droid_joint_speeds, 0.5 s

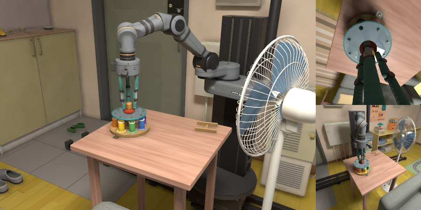R joints 16 -3 42 63 -27 90 60, 652 -148 116, 0 -1 -100, -99 17 -1, 36. Torso joints 627. Base. Camera 1428 682 550, -71 -61 -36, -65 76 0

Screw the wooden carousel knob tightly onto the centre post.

[0.18, -0.25, 0.01, -0.03, -0.02, 0.02, -1.91, 0.72, 0.000, 0.000, 0.000, 0.000]
